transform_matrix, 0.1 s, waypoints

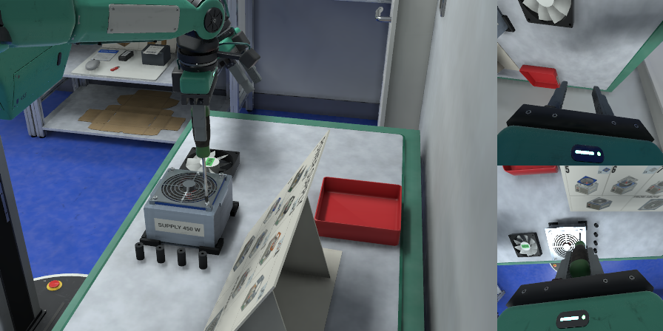R 555 -186 268, 1 0 -100, 13 -99 0, 29. L 564 182 202, 57 -5 -82, 8 100 0, 50. Base. Camera 859 -1146 795, -19 84 -52, 98 22 0
right matrix: 0.991 0.133 0.007 0.555 0.133 -0.991 0.003 -0.186 0.007 -0.002 -1.000 0.268; gripper: 0.029
left matrix: -0.819 0.078 0.569 0.564 0.062 0.997 -0.048 0.182 -0.571 -0.004 -0.821 0.202; gripper: 0.050
base: 0.000 0.000 0.000

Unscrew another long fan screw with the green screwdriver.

right matrix: 0.991 -0.131 0.007 0.555 -0.131 -0.991 0.000 -0.185 0.007 -0.001 -1.000 0.268; gripper: 0.000
left matrix: -0.819 0.078 0.569 0.564 0.062 0.997 -0.048 0.182 -0.571 -0.005 -0.821 0.202
